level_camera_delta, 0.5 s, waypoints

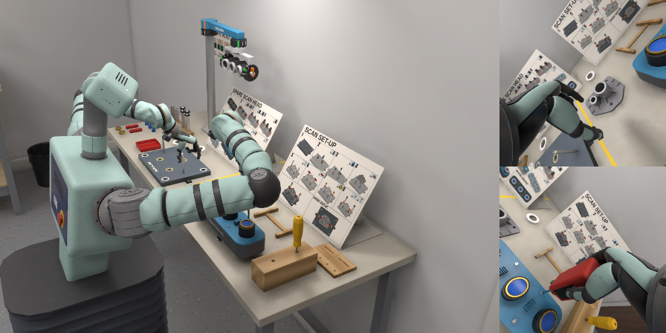R 9 684 1297, -2 100 -3, 80 3 60, 35, tips 15 14 105, 18 62 105, 4 62 105. L -215 776 1580, -1 100 0, -91 0 -42, 40, tips 13 -3 105, 13 -75 105, 6 -37 62. Base. Camera 1746, 1 46 89, 100 -1 0

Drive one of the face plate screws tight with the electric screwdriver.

R501505502500503500485t505547477i499471489m500484494 L500500500500500500499t500499500i500500500m500500500 B500500500
